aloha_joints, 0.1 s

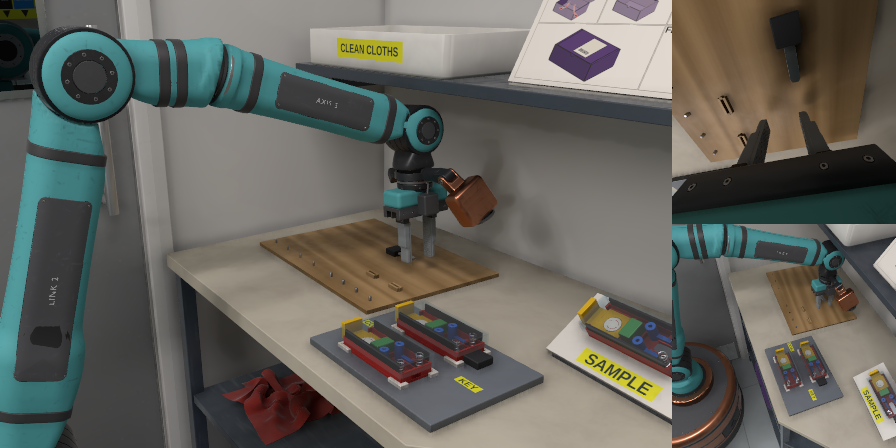R joints 6 9 99 -6 71 87, 736 -94 46, 0 -9 -100, 100 -3 0, 42. Camera -48 -973 482, 54 78 -31, 82 -57 -2
[0.108, 0.162, 1.725, -0.098, 1.244, 1.527, 0.38]

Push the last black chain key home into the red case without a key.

[0.034, 0.185, 1.699, -0.035, 1.251, 1.581, 0.38]
